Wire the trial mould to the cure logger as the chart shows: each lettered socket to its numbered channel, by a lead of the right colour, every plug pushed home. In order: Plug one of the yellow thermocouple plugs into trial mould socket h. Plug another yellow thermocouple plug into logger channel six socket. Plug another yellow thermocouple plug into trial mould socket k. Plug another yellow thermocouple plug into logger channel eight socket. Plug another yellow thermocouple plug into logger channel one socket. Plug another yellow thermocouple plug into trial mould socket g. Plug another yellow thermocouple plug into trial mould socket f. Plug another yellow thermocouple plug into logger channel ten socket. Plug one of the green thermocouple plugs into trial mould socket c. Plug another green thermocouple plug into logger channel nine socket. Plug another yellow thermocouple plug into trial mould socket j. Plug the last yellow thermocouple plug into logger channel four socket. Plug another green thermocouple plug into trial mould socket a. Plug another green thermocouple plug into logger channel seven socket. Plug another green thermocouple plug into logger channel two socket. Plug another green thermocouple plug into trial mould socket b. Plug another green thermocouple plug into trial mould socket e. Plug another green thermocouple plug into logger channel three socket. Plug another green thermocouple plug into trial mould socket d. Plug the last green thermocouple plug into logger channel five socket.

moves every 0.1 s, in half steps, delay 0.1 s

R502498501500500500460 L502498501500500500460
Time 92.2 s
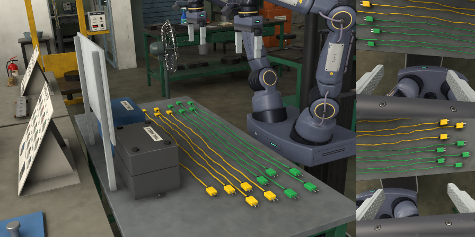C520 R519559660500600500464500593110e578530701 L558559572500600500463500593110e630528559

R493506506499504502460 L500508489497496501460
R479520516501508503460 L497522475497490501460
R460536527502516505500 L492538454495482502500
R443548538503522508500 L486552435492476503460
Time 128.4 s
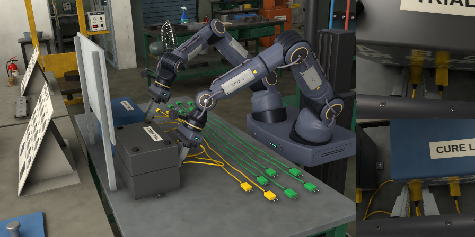C520 R464619594454587481463501593021e537549666 L490636525453587483464500593021e587549543

hold
hold
R505490504 L506494502
R514476509 L515484506500496500500
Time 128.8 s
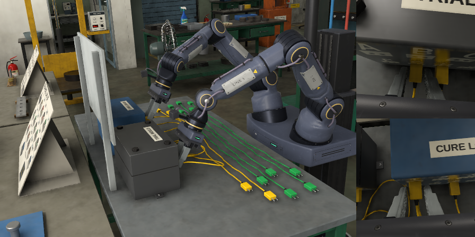C520 R464619594454587481463500593029e538548666 L491636525454587483464500593029e588549543

R520466520500504500500 L525476507500488500500
R521466536500512500500 L529476507498476499500
R516474549500522500500 L529480502498468499500
R511482556500530500500 L532480501500464500500
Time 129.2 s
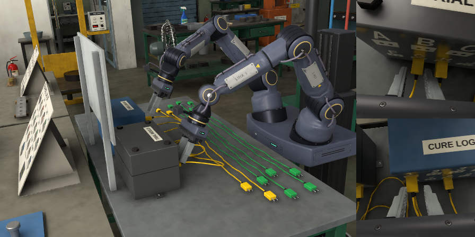C520 R467614598453587483467500594029e541545669 L495632526456587478456500590029e590545547

R509492561502534501500 L536480496500464500500
R507496571502538501500e517486517 L540480492500462500500
R505500581500538500500 L545482489498462499500
R502506595500536500500 L546486485498462499500
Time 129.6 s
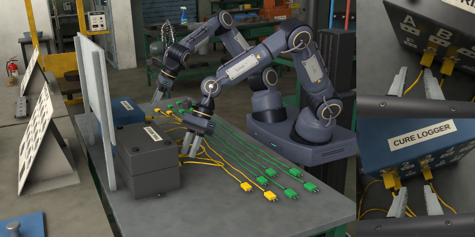C520 R469611613450586497494500600029e547540674 L503628525464587466431500572029e593539556

R500510601500534500500 L549488482500462500500e513490511
R501514605500536500500 L551490479500462500500
R500518607500534500500 L555494474500462500500
R501520605501532498500 L554496471500464500500
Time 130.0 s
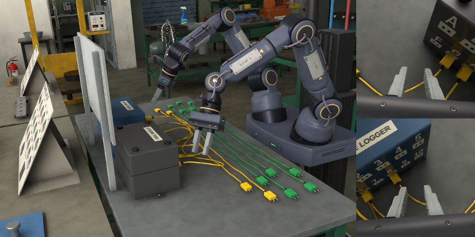C520 R469614632450586508517500599029e551538679 L512626521473587458415500553029e596537558

R500524607501530498500 L557500468500462500500
R499526604500530500500 L558504466500462500500
R497528604502530501500 L558506464500464500500
R497528604502530501500 L559510463501464498500
